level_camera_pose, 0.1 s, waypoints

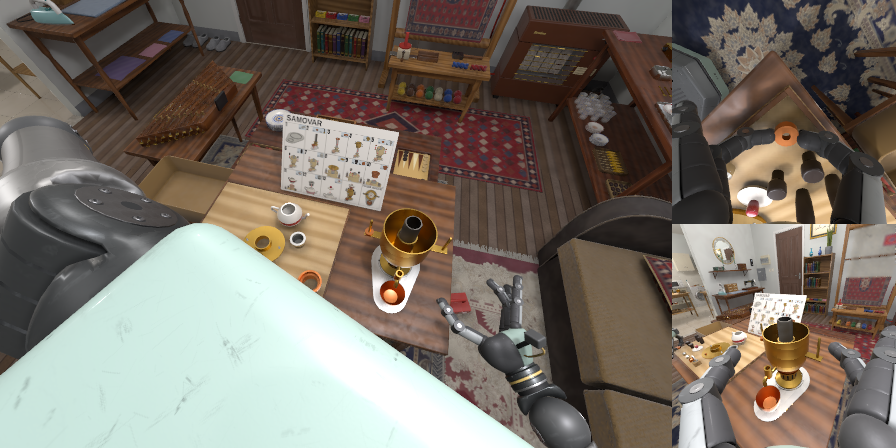R 283 560 171, -33 9 94, 94 -1 34, 103, tips 0 -61 145, 23 102 130, 0 60 147, -23 102 129. L -523 854 393, 1 100 0, -49 1 87, 21, tips 0 23 128, 23 -96 135, 0 -16 130, -23 -95 135. Base. Head 35 58. Camera 870, 0 85 53, 100 0 0
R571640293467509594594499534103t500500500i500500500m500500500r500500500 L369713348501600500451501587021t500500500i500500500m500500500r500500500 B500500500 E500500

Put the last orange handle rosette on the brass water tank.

R571640293466508594594499534104i500499500r500501499 L372704348501600500451501587008t500497500i500505504m500504499r500507504 E499500
